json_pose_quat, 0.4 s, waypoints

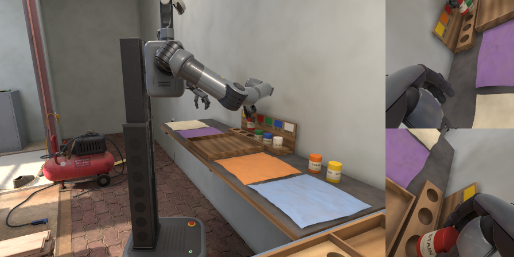R 494 132 929, 25 2 -97, -13 99 -1, 37, tips 17 18 124, 26 71 125, 6 70 125, -14 43 56. L 220 520 936, 5 8 -100, -89 46 -1, 54, tips 17 -12 124, 27 -82 125, 6 -82 125, -13 -40 67. Base. Camera 190 -1205 1218, -2 97 -25, 100 2 -1
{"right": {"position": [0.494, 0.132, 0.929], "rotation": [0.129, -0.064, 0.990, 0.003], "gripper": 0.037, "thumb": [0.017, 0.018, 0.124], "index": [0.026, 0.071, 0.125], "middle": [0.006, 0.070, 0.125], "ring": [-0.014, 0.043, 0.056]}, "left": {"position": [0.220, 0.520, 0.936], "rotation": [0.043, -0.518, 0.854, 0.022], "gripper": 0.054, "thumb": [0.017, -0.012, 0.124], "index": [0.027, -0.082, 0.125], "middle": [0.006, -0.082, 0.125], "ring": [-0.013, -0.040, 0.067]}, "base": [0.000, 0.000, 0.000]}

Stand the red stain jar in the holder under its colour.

{"right": {"position": [0.493, 0.136, 0.901], "gripper": 0.022, "thumb": [0.019, 0.037, 0.120], "index": [0.025, 0.062, 0.123], "middle": [0.006, 0.062, 0.122], "ring": [-0.013, 0.043, 0.056]}, "left": {"position": [0.220, 0.519, 0.936], "index": [0.027, -0.083, 0.125]}}
